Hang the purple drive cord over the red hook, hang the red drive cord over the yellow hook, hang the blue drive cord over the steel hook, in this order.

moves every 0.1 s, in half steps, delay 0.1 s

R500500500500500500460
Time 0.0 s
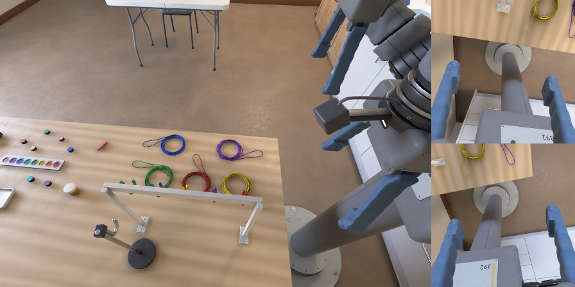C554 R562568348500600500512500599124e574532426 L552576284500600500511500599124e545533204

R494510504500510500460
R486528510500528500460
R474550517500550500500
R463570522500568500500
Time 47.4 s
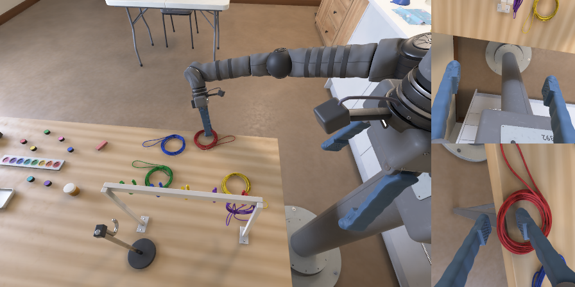C554 R492676390521578441493442419039e557601409 L552576284500600500511500599124e545533204

R501490504498500499461
R501492504500500500500
R502496507
hold
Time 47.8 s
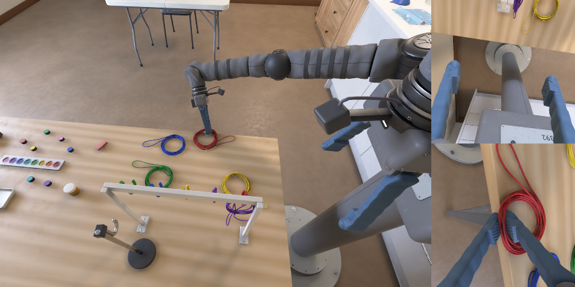C554 R493674390521576439493439421001e556601408 L552576284500600500511500599124e545533204

hold
hold
hold
R499482491
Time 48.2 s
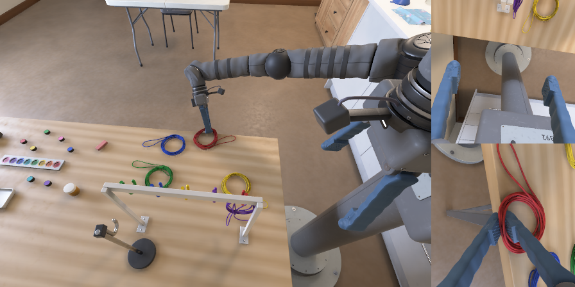C554 R493674391521576439493439421001e556600408 L552576284500600500511500599124e545533204

R498460480499500502500
R495432458503500503500
R495412437505502504500
R493398418508504507500
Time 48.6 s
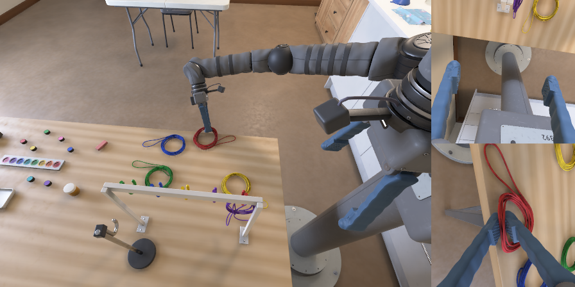C554 R492667387520577439493439421001e559599414 L552576284500600500511500599124e545533204

R494392410508504507500
R493390405510504508500
R494390401510504508500e496476505
R497392400512504508500
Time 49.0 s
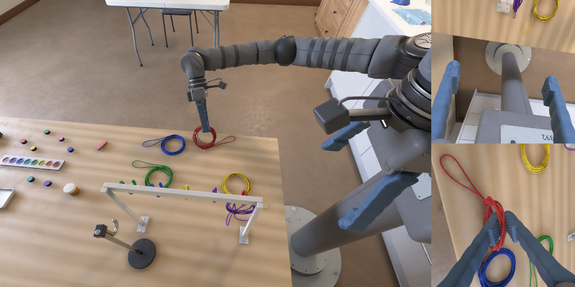C554 R491650372516581444494444417001e563595422 L552576284500600500511500599124e545533204

R499392401512506508500
R501394399514506509500
R503394400514506509500
R506398399516506509500
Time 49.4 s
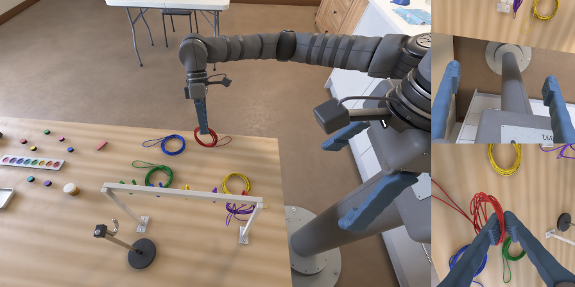C554 R491632355510586450494451413001e561590421 L552576284500600500511500599124e545533204

R505400394516506509500
R503410387516506509500
R502422379516506509500
R498444371514506509500
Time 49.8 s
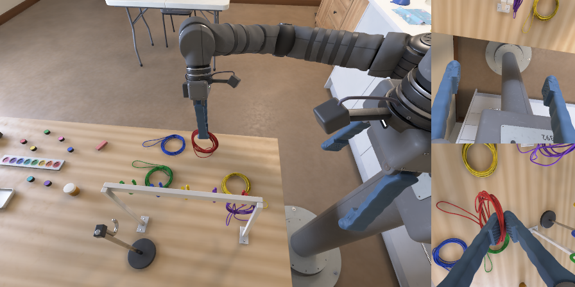C554 R491616338503591459493459409001e554582414 L552576284500600500511500599124e545533204

R494462365512504508500e449470399
R492480377511504506500e457480400
R492488396509504505500
R495494433
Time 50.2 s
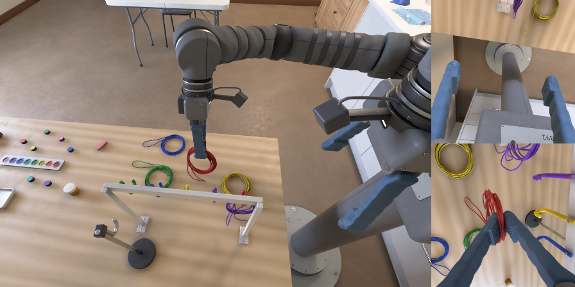C554 R490610317499594466492466406001e546576399 L552576284500600500511500599124e545533204

hold
hold
hold
hold
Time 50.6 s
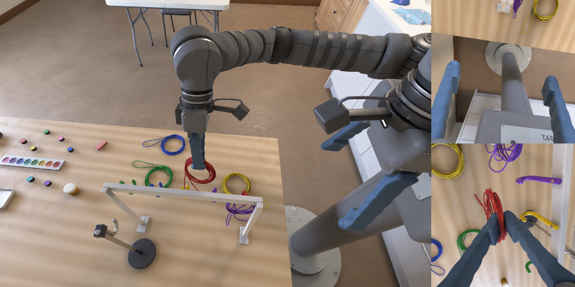C554 R490609311497595467491467406001e544574392 L552576284500600500512500599124e545533204

hold
hold
hold
hold
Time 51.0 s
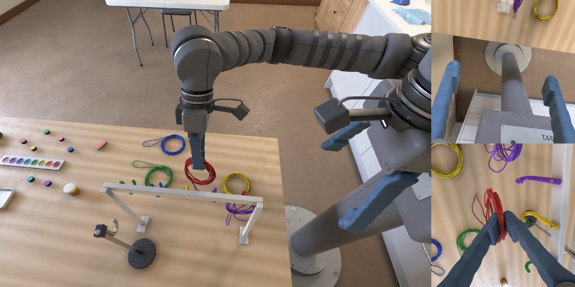C554 R490609311497594467492467406001e544574392 L552576284500600500511500599124e545533204

hold
hold
hold
hold
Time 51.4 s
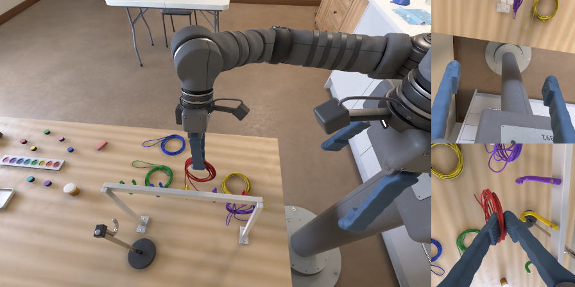C554 R490609311497594467492467406001e544575392 L552576284500600500511500599124e545533204

hold
hold
hold
R499502485
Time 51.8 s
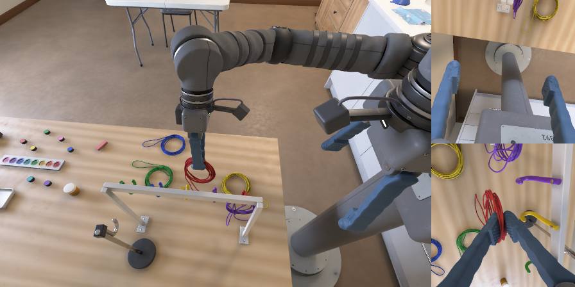C554 R490609311497594467492467406001e544575392 L552576284500600500511500599124e545533204

R498502468
R495504444
R493504430502500501500
R494510429
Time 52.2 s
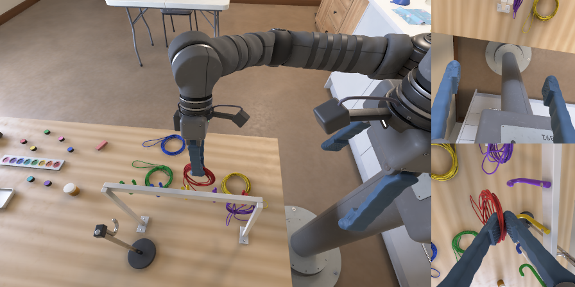C554 R489610305497594467492467406001e543574388 L552576284500600500511500599124e545533204

R493516437
R497528459
R498538480
R499540496
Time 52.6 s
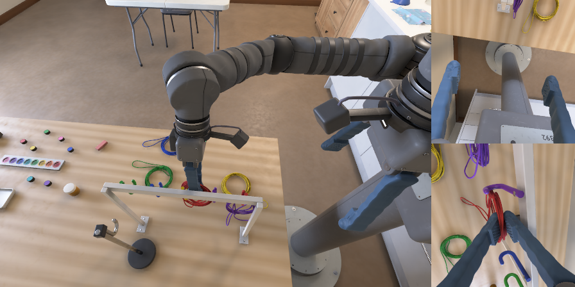C554 R488613295497595468492468406001e541574379 L552576284500600500511500599124e545533204

R499534502
R501522503
hold
R500504500
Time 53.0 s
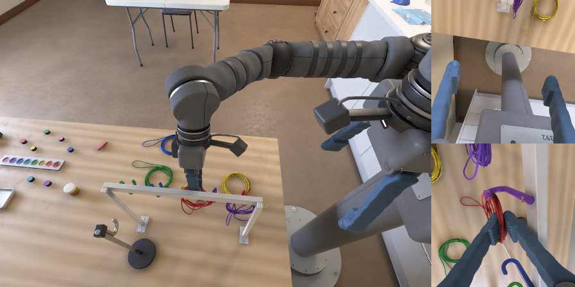C554 R488618295497595468492468406001e541578379 L552576284500600500511500599124e545533204

hold
hold
hold
hold
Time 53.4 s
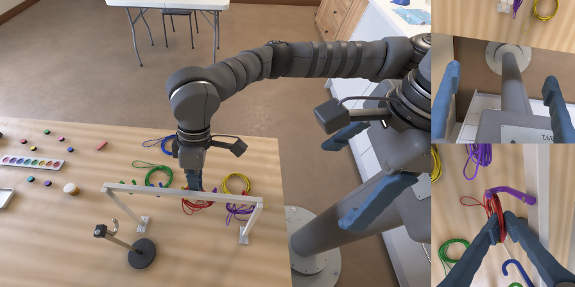C554 R488618295497595468492468406001e541578379 L552576284500600500511500599124e545533204

hold
hold
R501502504500500500515
R500502506
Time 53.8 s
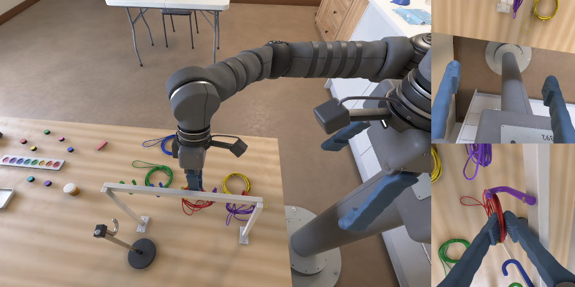C554 R488618295497595468492468406001e541578379 L552576284500600500511500599124e545533204

R499502508
R499502508498500499500
R500500506
R500494506
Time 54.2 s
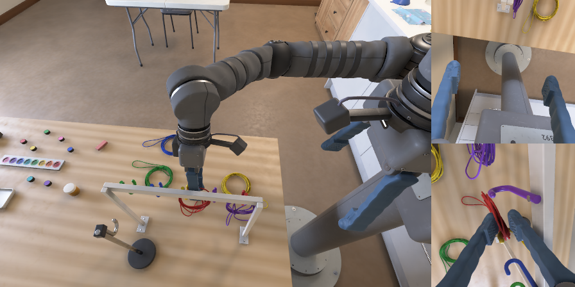C554 R488619297497595468492467406016e541579380 L552576284500600500511500599124e545533204

R501478504
R503464511501502498500
R503460541496516492500
R503468573493534483504e513504557
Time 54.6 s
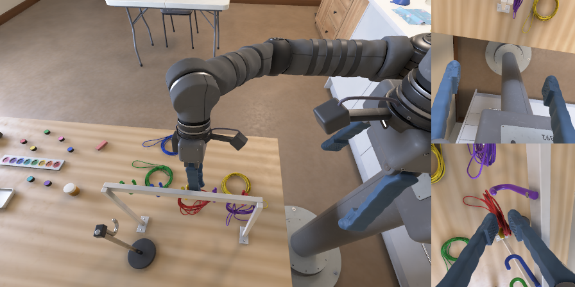C554 R488615298497594467491467406016e541577381 L552576284500600500511500599124e545533204

R496494589490552473500
R485522584486566466500
R468544559485572461500
R452560537484576459500
